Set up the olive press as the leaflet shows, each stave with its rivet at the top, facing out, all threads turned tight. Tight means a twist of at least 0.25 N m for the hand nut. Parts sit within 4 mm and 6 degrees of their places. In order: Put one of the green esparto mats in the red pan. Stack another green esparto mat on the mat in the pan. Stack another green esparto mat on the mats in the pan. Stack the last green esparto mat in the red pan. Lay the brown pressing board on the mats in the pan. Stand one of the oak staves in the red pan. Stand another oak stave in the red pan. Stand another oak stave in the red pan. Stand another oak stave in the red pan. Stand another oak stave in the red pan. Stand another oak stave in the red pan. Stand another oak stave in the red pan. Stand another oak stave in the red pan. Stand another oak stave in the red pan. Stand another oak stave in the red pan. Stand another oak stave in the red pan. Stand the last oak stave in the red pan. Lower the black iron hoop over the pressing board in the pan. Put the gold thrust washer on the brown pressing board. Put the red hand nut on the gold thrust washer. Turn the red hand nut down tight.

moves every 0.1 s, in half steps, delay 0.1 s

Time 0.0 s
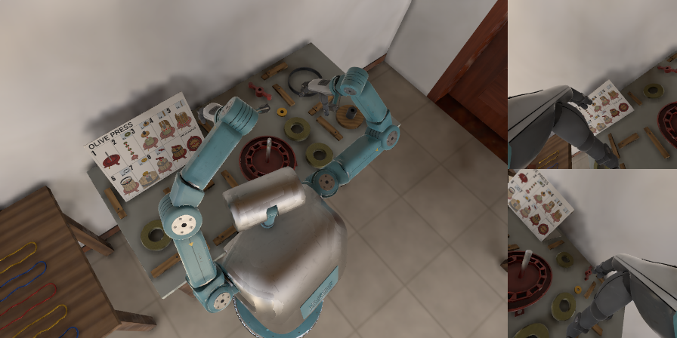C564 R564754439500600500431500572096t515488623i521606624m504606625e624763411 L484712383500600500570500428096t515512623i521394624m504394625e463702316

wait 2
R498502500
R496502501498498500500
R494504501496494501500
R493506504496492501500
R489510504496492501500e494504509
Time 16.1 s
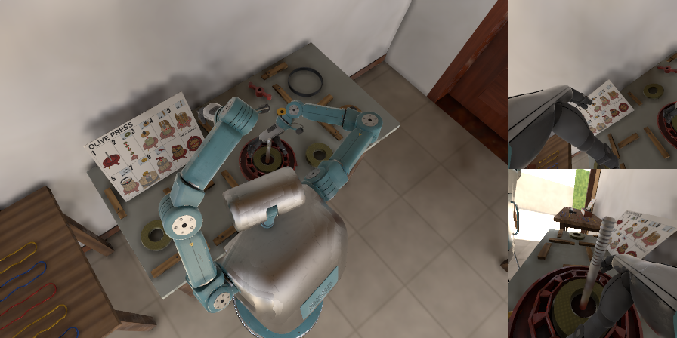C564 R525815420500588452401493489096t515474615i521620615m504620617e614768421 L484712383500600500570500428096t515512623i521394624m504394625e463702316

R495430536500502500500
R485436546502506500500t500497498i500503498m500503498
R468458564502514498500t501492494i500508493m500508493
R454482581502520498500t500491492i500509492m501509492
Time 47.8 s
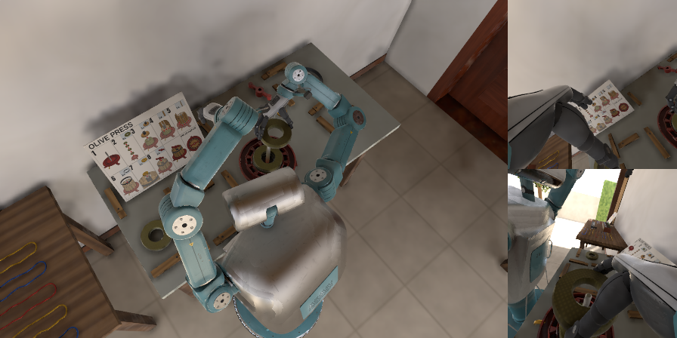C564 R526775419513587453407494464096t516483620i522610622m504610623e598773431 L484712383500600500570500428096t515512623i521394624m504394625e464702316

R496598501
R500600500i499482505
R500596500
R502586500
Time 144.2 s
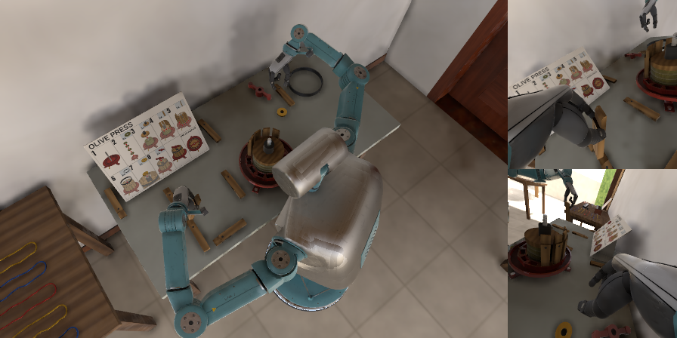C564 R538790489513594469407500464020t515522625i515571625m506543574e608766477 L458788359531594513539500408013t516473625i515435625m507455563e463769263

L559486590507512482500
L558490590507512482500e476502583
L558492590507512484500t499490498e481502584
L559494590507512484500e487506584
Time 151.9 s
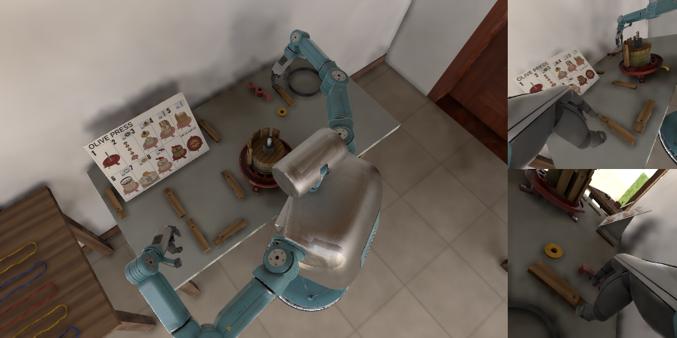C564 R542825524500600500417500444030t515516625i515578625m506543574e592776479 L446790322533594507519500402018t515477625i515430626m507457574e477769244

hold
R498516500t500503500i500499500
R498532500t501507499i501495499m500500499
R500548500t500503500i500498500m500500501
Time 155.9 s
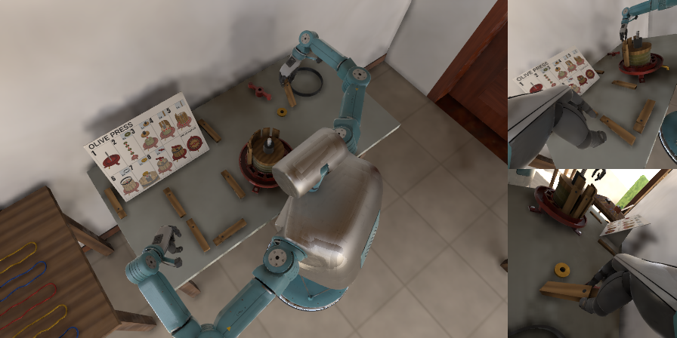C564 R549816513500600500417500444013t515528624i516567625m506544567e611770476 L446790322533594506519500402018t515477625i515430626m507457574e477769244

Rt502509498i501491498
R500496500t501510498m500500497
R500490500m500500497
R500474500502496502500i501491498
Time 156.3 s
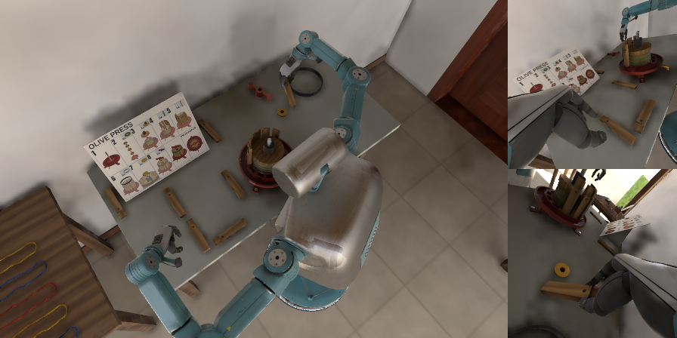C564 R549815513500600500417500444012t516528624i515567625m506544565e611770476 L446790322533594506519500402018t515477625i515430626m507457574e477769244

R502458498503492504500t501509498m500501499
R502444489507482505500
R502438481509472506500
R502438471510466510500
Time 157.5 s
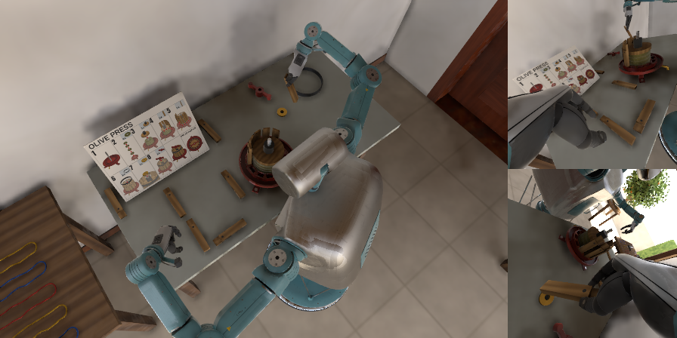C564 R549788492476597509462499408013t516528624i515567625m506545563e620763473 L446790322533594506519500402018t515477625i515430626m507457574e477769244

R503484434503464514500
R500486433501464514500
R500488433499466516500
R502490432499466516500
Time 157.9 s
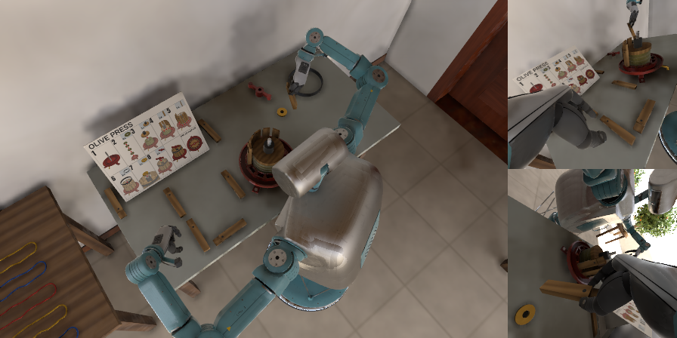C564 R549784478464593504486499401013t516528624i515567625m506545563e624761470 L446790322533594506519500402018t515477625i515430626m507457574e477769244

R503492434497464515500e509504496
R501494434497464515500
R501496434497464515500
R500500433495466515500
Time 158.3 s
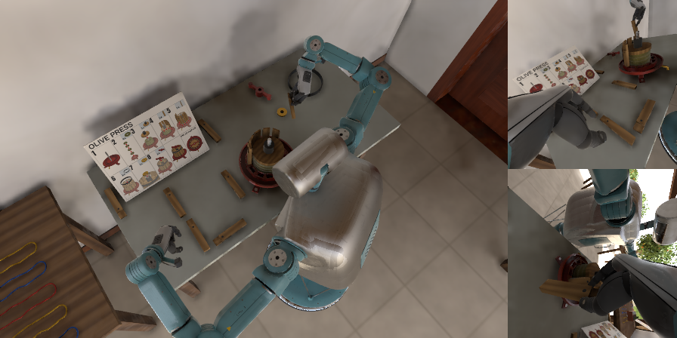C564 R549782461453588491515498401013t516528624i515567625m506545563e627761469 L446790322533594506519500402018t515477625i515430626m507457574e477769244

R500502433493466516500
R501504434493464516500
R499508435493464514500
R497516437493466514500
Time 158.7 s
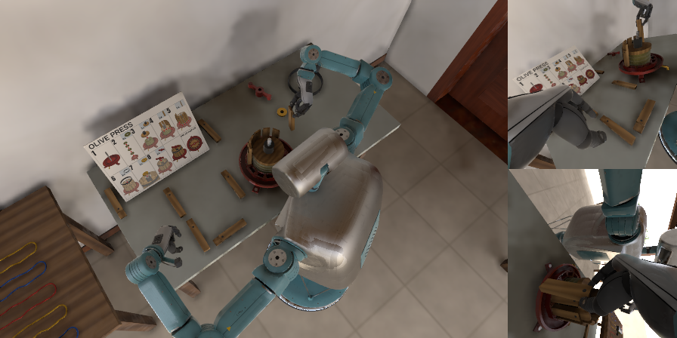C564 R549782446448581475540498409013t516528624i515567625m506545563e627761469 L446790322533594506519500402018t515477625i515430626m507457574e477769244

R494522442492470512500
R484528452493478507500t499509498
R472532463497488505500
R470528474498496502500
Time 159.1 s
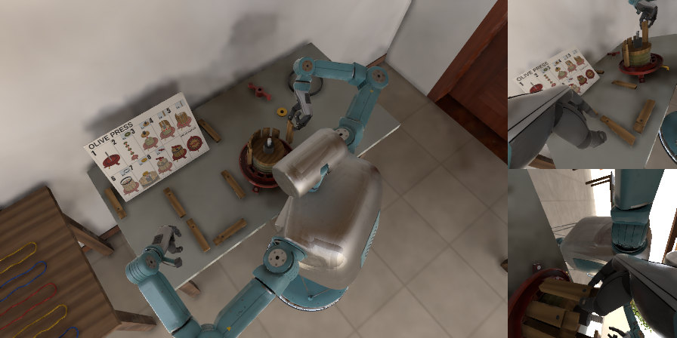C564 R547787435448577462556497417013t516528624i515567625m506545563e624763471 L446790322533594506519500402018t515477625i515430626m507457574e477769244

R478520482
R488510490
hold
hold
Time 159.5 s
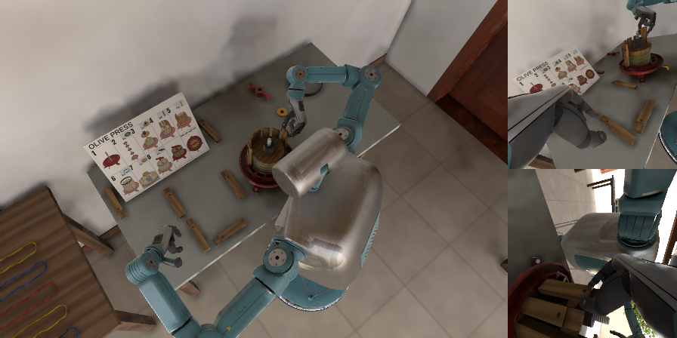C564 R542791431448576460558497419013t514528624i515567625m506545563e619764473 L446790322533594506519500402018t515477625i515430626m507457574e477769244

hold
hold
R498502500
hold
R498506500t501509498
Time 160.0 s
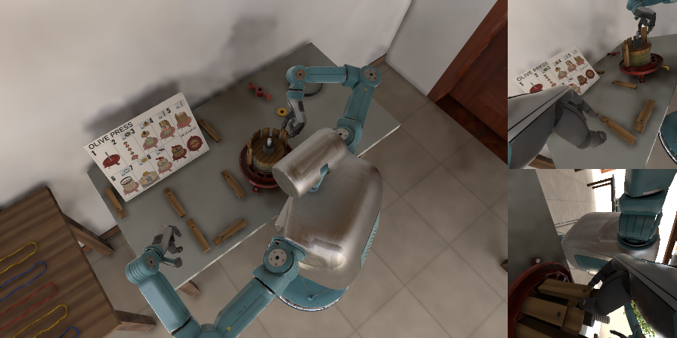C564 R542791431448576461558497418013t514528624i515567625m506545563e619764473 L446790322533594506519500402018t515477625i515430626m507457574e477769244

R498508500
R498510500
R500510500
R500512500
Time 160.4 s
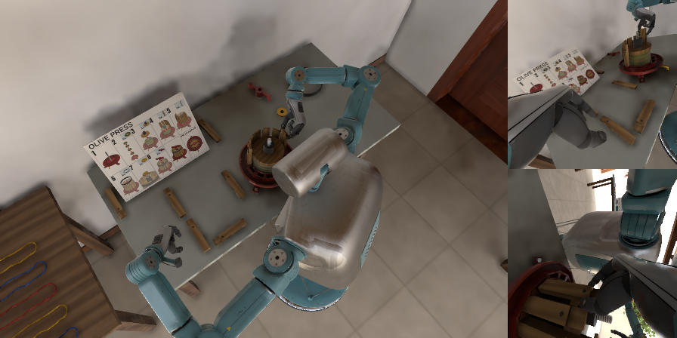C564 R542793431448576461558497418013t515528624i515567625m506545563e619765473 L446790322533594506519500402018t515477625i515430626m507457574e477769244

R500512500
R500512500
R500508500
R500504500
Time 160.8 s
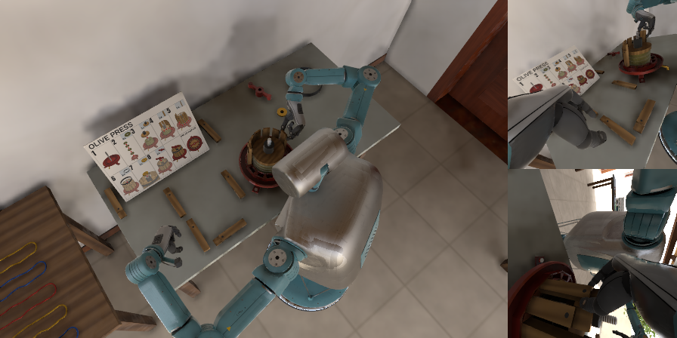C564 R542795431448576461558497418013t515528624i515567625m506545563e619765473 L446790322533594506519500402018t515477625i515430626m507457574e477769244

hold
hold
R500506500
R500512500
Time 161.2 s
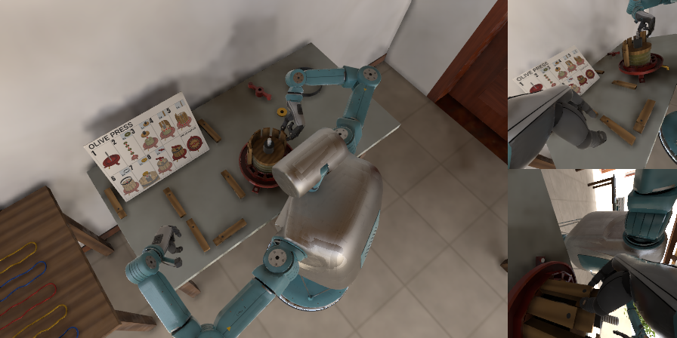C564 R542796431448576461558497418013t515528624i515567625m506545563e619765473 L446790322533594506519500402018t515477625i515430626m507457574e477769244

R500516500
R502516500t502507498i501493498
R500510500t500502500i500498500
Rt500499500i500501500
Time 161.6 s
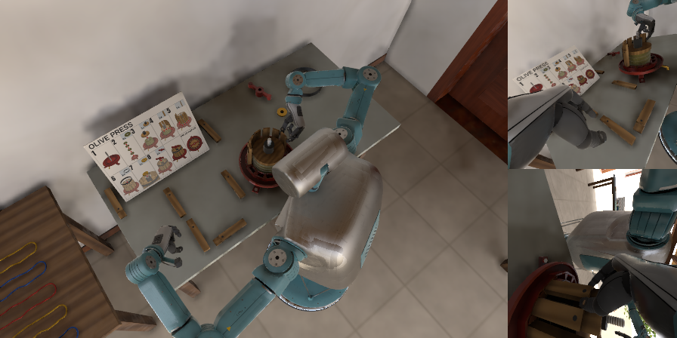C564 R542799431448576461558497418013t515528624i515567625m506545563e620765473 L446790322533594506519500402018t515477625i515430626m507457574e477769244

R500500500i500501500
Rt500498500i500502500
Rt500498500i500502500
Rt500496500i500503500
Ri500502500m500499502
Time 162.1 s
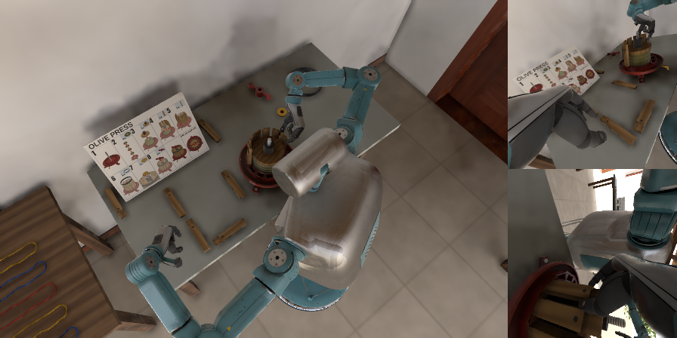C564 R542799431448576461558497418017t515526625i515570626m506545563e620765473 L446790322533594506519500402018t515477625i515430626m507457574e477769244

Ri500501500m500499506
hold
Ri500499500m500500506
Rm500500506
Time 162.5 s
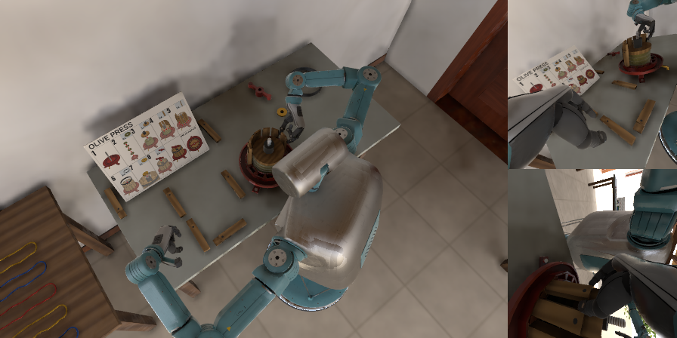C564 R542799431448576461558497418020t515523625i515571626m506544568e620765473 L446790322533594506519500402018t515477625i515430626m507457574e477769244

Rm500499504
Rm500500502
Rm500500501
Rm500500501
R505498503 L497500505500496500500t500505500i500495500
R512492508 L493500516500488502500t500508500i500492500
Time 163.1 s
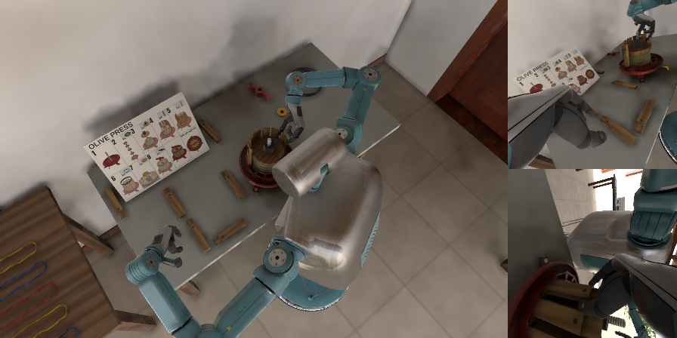C564 R542799431448576461558497418019t515523625i515571626m506543574e620765473 L446790322533594506519500402018t515477625i515430626m507457574e477769244

R522480516 L490502529499478504500
R529466523 L486502542497468505500
R534454526500502498500 L482502549497464507500
R534448526503508495500 L480504551499462506500
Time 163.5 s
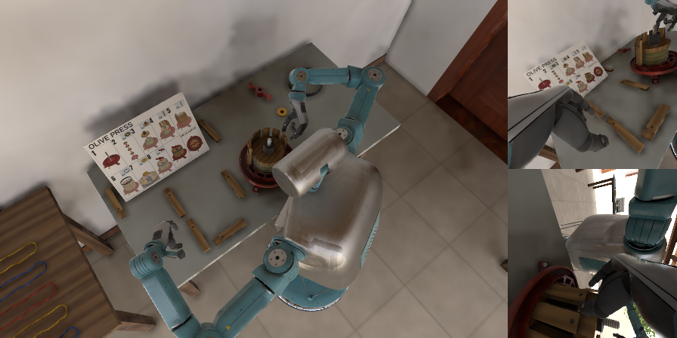C564 R546795434448576461558497418019t515523625i515571626m506543574e624763471 L444791327530595510534499406030t515484625i515422626m507457574e476769246

R532456526506516491500 L482506551497462507500
R528472525508526488500 L482506551497460507500
R526484527507530484500e534492477 L482508551497460507500e477498527
R526490527507532482500 L482508551497460505500
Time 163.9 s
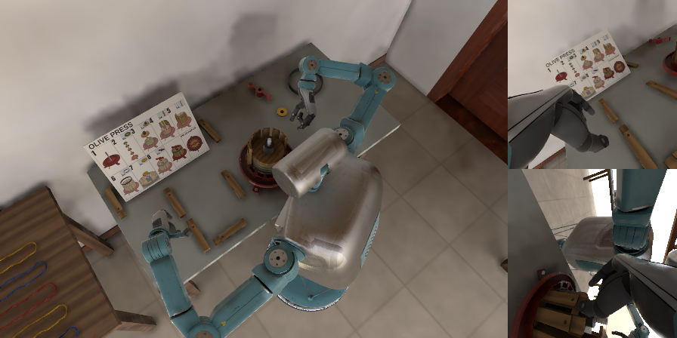C564 R553786440448580470548498412019t515523625i515571626m506543574e631759466 L439792338522596515559499419030t515484625i515422626m507457574e472770250

R526494527507532482500 L482508553495462505500
R526496527506532480500 L482512553495462505500
R526496529506532480500 L482512551495460505500
R525498530504534481500 L482514551495460505500
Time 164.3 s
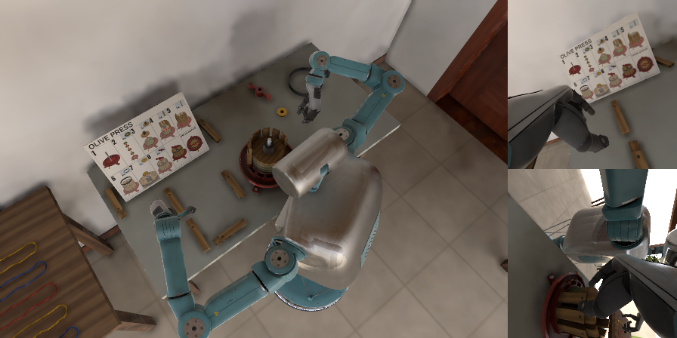C564 R558785446454588485526497403019t515523625i515571626m506543574e637757461 L435794349514598517579499439030t515484625i515422626m507457574e465771259

R525498530502532481500 L482514551495462505500
R526500529502532481500 L482518551495462503500
R526502529502532479500 L482520549493460504500
R525502530500532480500 L482522549493460504500
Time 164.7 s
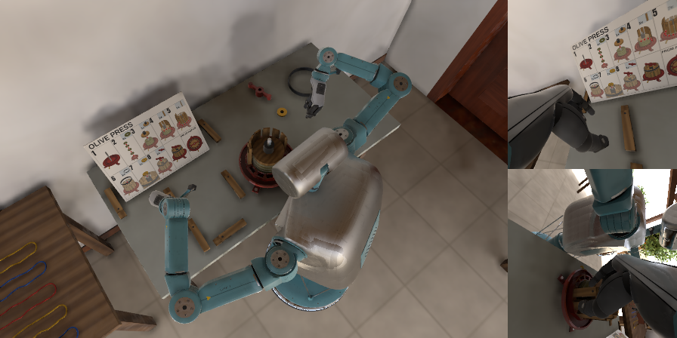C564 R564785453465594497501498400019t515523625i515571626m506543574e641754456 L431797360507598516593500463030t515484625i515422626m507457574e459772273

R525502530498532480500 L483524548492462502500
R525502532496534482500 L483526548494462501500
R525502532496534482500 L483528546494462501500e492500581
R525504532496532480500 L484532542492462502500e498500580
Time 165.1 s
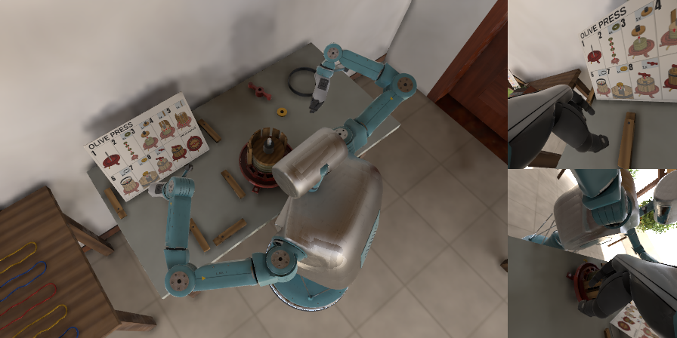C564 R570785460479598503477498403019t515523625i515571626m506543574e644751453 L427802370502599512600499491030t515485625i515422626m507457574e455773291

R525504532494532481500 L486536540492460502500e503506581
R525506532492532483500 L487540537494460499500e508510580
R525506532490532484500 L489544535494462499500
R525504534490532484500 L490546529494462499500
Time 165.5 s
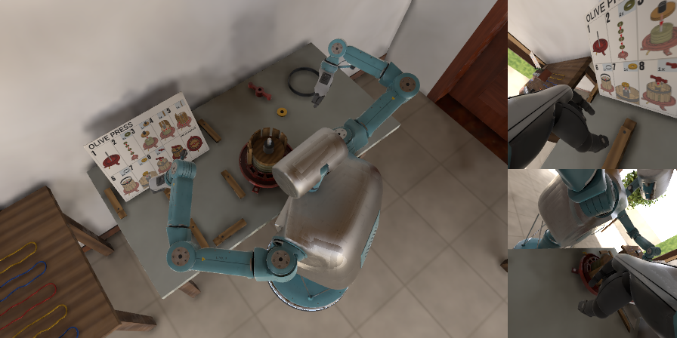C564 R576787467493600502454498411019t515523625i515571626m506543574e645748451 L423810378499600507598499520030t515485625i515422626m507457574e455774308

R525506534490534484500 L491552524494462499500
R525506534489534484500 L493554518493462497500
R527506533489532484500 L496548511493466497500
R527506533487532486500 L497538507496474499500
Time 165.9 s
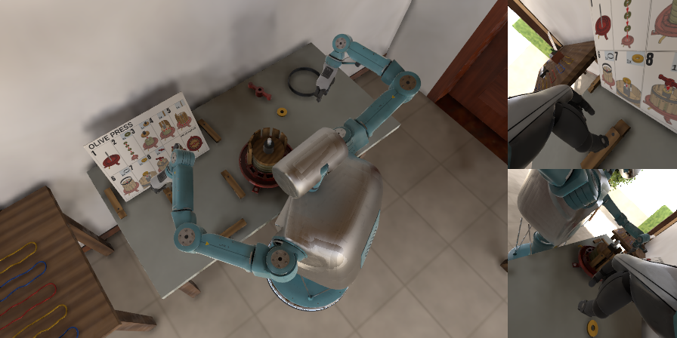C564 R583788474506600493432499427019t515523625i515571626m506543574e644745450 L421821384500600501587499550030t515485625i515422626m507457574e460779326

R525508534487532486500 L499524504498484500500
R525508534485532487500
R527508533485532489500 L500502500500498500500
R528508535485534489500
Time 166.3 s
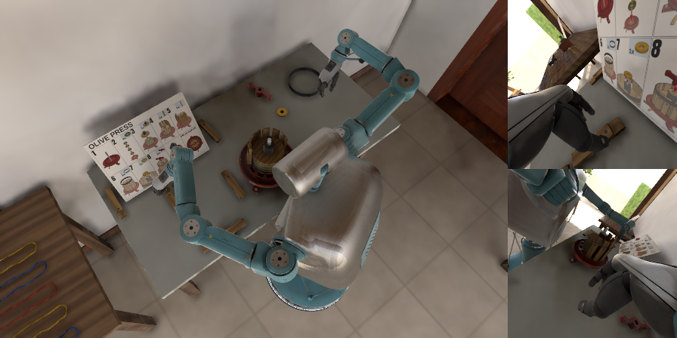C564 R588789480512598482418499443019t515523625i515571626m506543574e643744451 L421826385500600500581500558030t515485625i515422626m507457574e462780329

R525506532486530491500
R519506525489522494500
R511504514493514497500
R505500505
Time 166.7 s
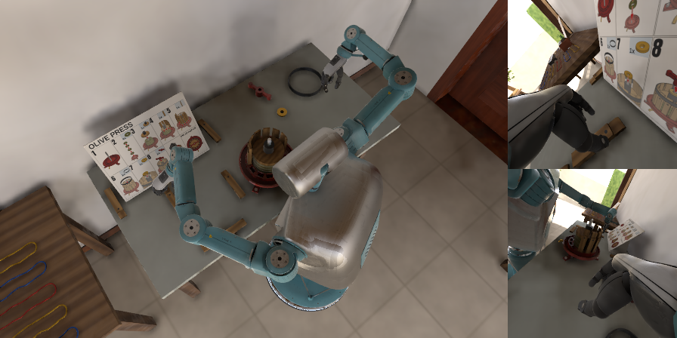C564 R593790486512594469408500461019t515523625i515571626m506543574e642744452 L421826384500600500581500558030t515485625i515422626m507457574e462780329

hold
R500500500
hold
L500502500t500496500i500503500
L500514500t501495500
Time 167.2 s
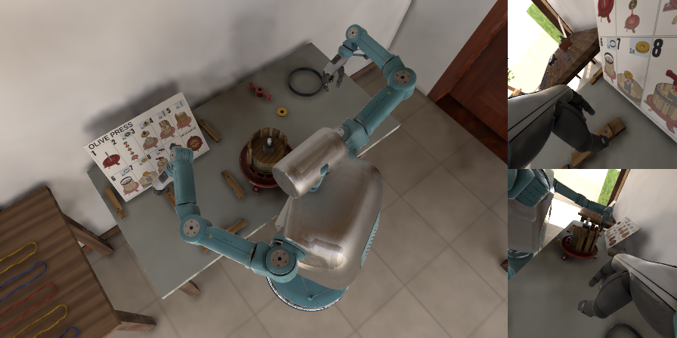C564 R594791487512594468407500464019t515523625i515571626m506543574e642744452 L421826384500600500581500558030t515485625i515422626m507457574e462780329

L500530500t501493499i501506499m500500497
L500548500t500499500i500502500m499500500
L500554500
L500544500m500500502
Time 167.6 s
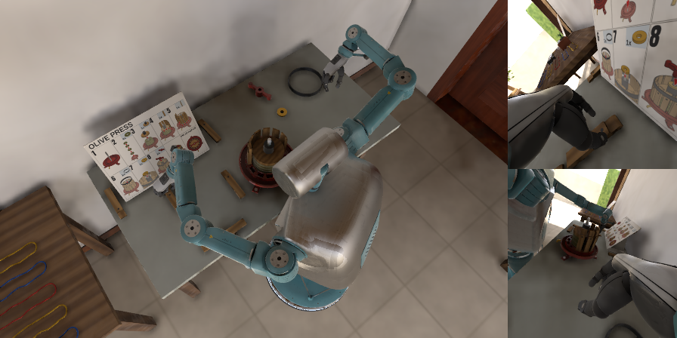C564 R594791487512594468407500464019t515523625i515571626m506543574e642744452 L421833384500600500581500558023t515479624i515426625m506457573e463785329

L500526500
L502512500
hold
hold
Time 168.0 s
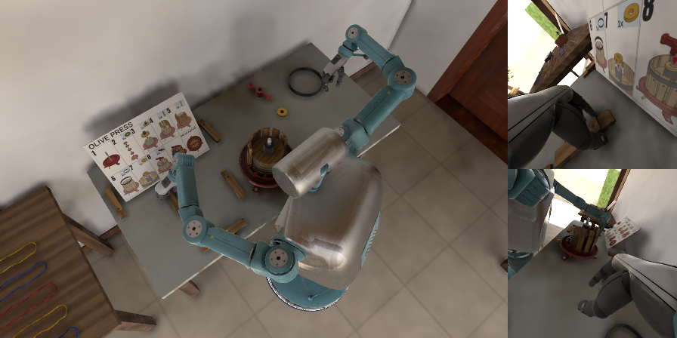C564 R594791487512594468407500464019t515523625i515571626m506543574e642744452 L421838384500600500581500558024t515481625i515425626m506457574e464787329

Lt500496500i500504500
Lt500494500i500506500
Li500506500
Lt500495500i500506500
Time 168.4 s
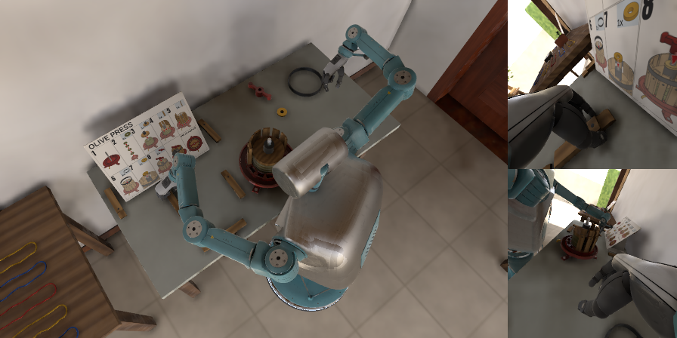C564 R594791487512594468407500464019t515523625i515571626m506543574e642744452 L421838384500600500581500558018t515476625i515430626m506457574e464787329

Lt500495500i500506500
Lt500495500i500506500
Lt500497499i500504499
Lt500495498i501506498m500500497
hold
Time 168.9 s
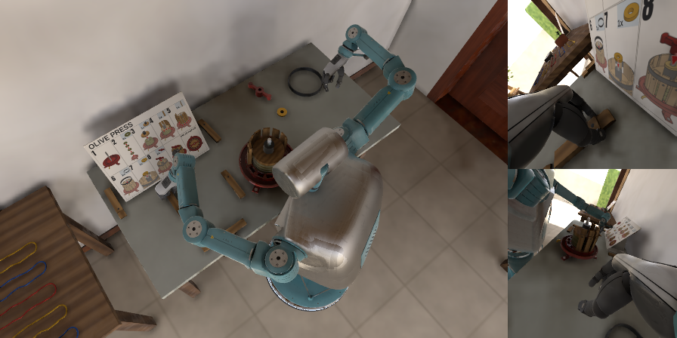C564 R594791487512594468407500464019t515523625i515571626m506543574e642744452 L421838384500600500581500558013t515474625i515434626m506457574e464786329

Lt501492499i501507499m500500497
L500498500m500500497
L502488500e493488495
L503474495m500500497
L506458491
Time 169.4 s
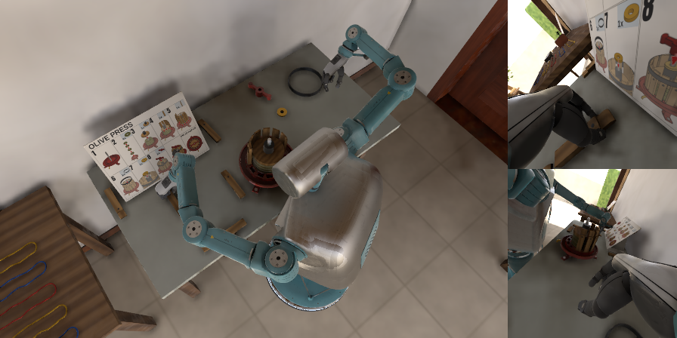C564 R594791487512594468407500464019t515523625i515571626m506543574e642744452 L421836384500600500581500558012t515473625i515434626m507456569e462785328

L509444486500500500500
L514442481t500493498i501508498m500499498e485472477
L515446474e482462471
L521450471e481454465
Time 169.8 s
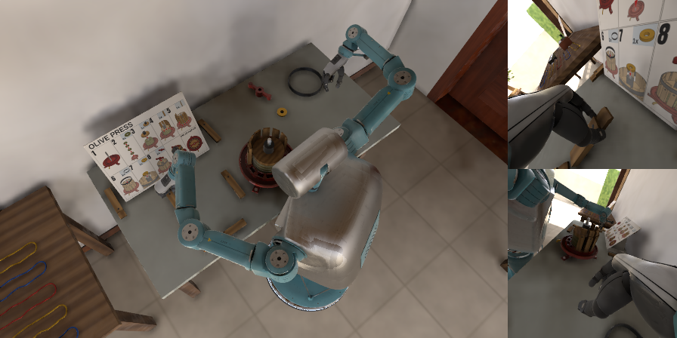C564 R594790487512594468407500464019t515523625i515571626m506543574e642744452 L424825381500600500581500558012t515473625i515435626m507456567e459779323

L522454469e482450465
L521464471e487456468
L516476476e491466477
L510490488e496480489
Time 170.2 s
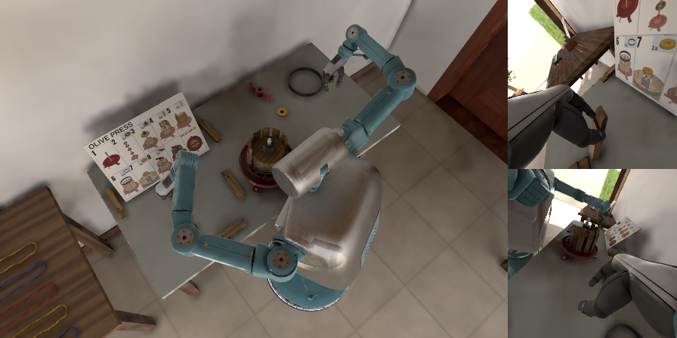C564 R594790487512594468407500464019t515523625i515571626m506543574e642744452 L428817375499600500581500558013t515473624i515435626m507455566e457772318

hold
L500498500
hold
hold
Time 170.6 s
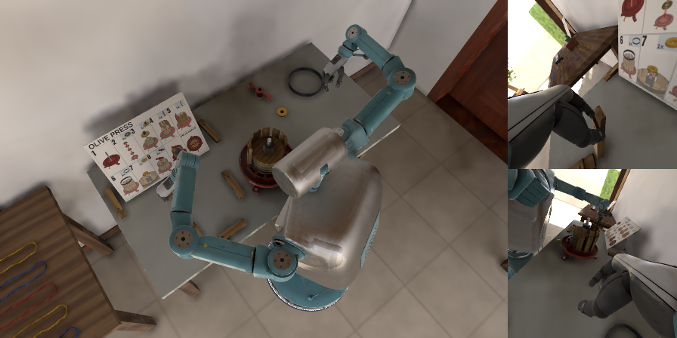C564 R594791487512594468407500464019t515523625i515571626m506543574e642744452 L429816374500600500581500558012t515472624i515436626m507455566e456769316

hold
Lt501492498i501507498
Lt501490498i501509497m500500499e500490500
L500498500m500500498
L500490500i501510497m500500497e500480500
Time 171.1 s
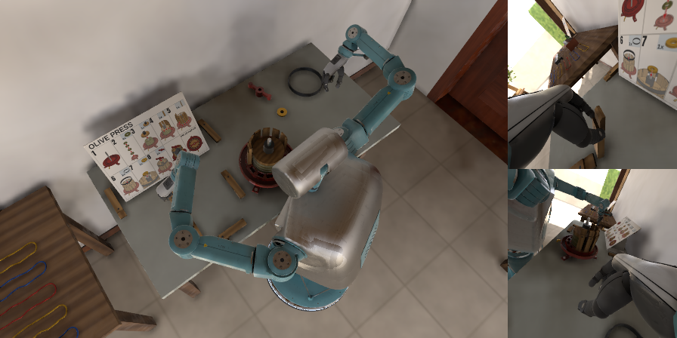C564 R594791487512594468407500464019t515523625i515571626m506543574e642744452 L429816374500600500581500558011t515472624i515436626m507455566e456768316

L500476500500502500500e500466498
L502458500502506502500e500454490
L509444502507516505500e499444478
L515436503511526506500e501432463
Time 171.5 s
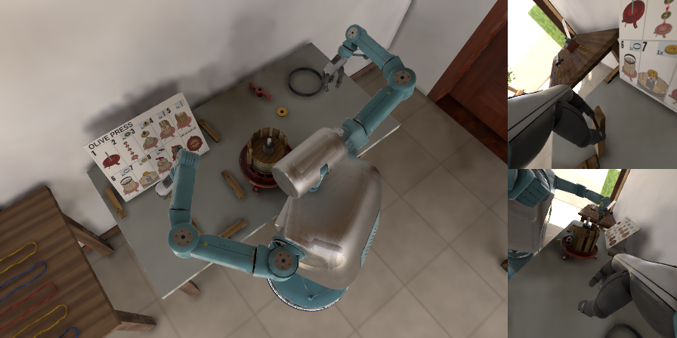C564 R594790487512594468407500464019t515523625i515571626m506543574e642744452 L429810374499600501583500555013t515473625i515435625m507455563e456759314

L526438507514532507500e503434456
L535440509513534505500e504452458
L544448513513536505500
L548456517515534505500
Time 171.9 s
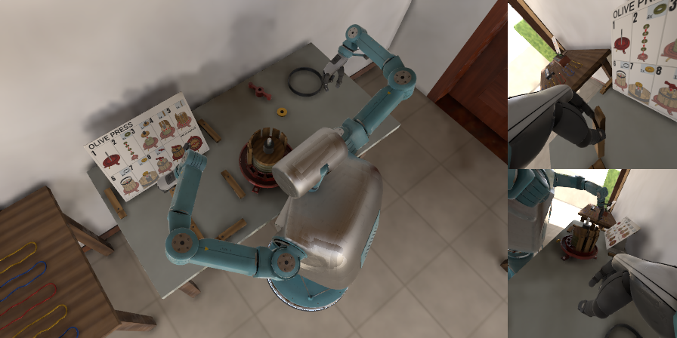C564 R594790487512594468407500464019t515523625i515571626m506543574e642744452 L435797376495599511594500535013t515473625i515435625m507455563e457748305

L555460517515534503500
L559464516515534501500
L559472518516534501500
L559476520516534501500
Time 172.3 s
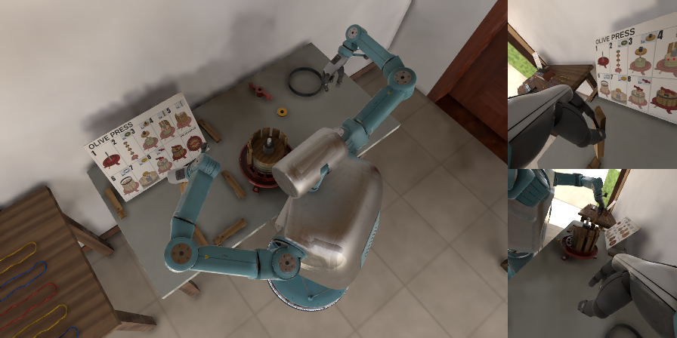C564 R594791487512594468407500464019t515523625i515571626m506543574e642744452 L445789380497598522599501513013t515473625i515435625m507455563e457747301

L562480522516534499500
L562482522516534499500
L561486520516536497500
L561488520516536497500
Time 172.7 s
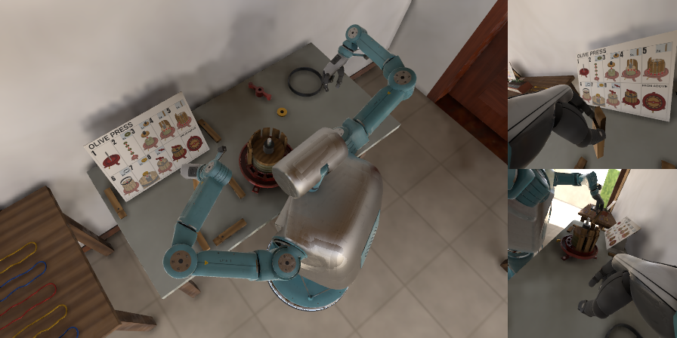C564 R594791487512594468407500464019t515523625i515571626m506543574e642744452 L460784385504594535599501485013t515473625i515435625m507455563e456748296

L562490522515534495500
L564492523515534495500
L564494523515534493500
L562496522515534493500
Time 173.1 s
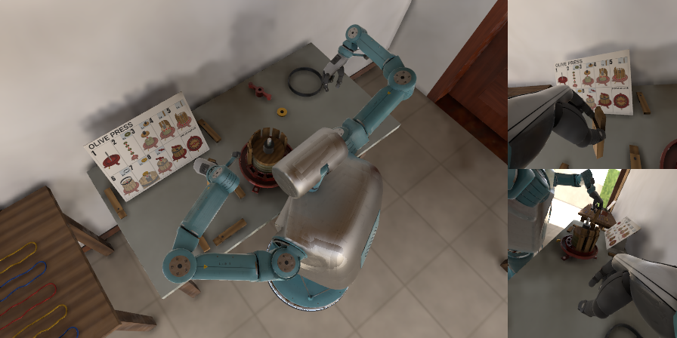C564 R594791487512594468407500464019t515523625i515571626m506543574e642744452 L472782390515590541593501463013t515473625i515435625m507455563e456750295

L562500524514536491500
L562502524514536491500
L562504524514534489500
L562508524512534489500
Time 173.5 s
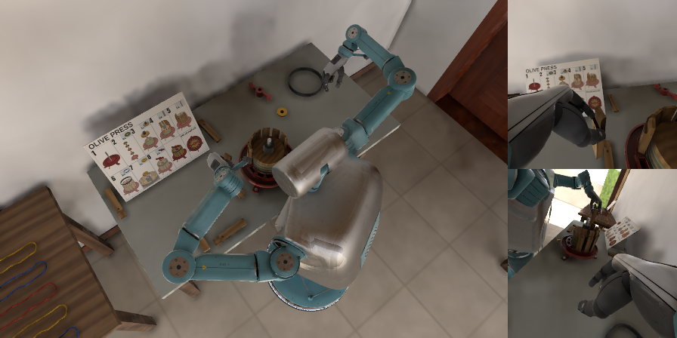C564 R594791487512594468407500464019t515523625i515571626m506543574e642744452 L486782395531584544581501441013t515473625i515435625m507455563e455755296

L560516524512534489500e497528515
L554522526510530490500
L548530525507520493500
L544532526503512495500
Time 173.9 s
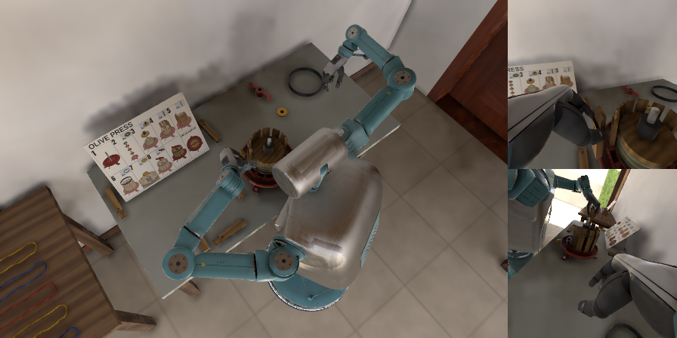C564 R594791487512594468407500464019t515523625i515571626m506543574e642744452 L499785400547578542565501424013t515473625i515435625m507455563e454761299

L535528523
L524520517
L512510510
hold
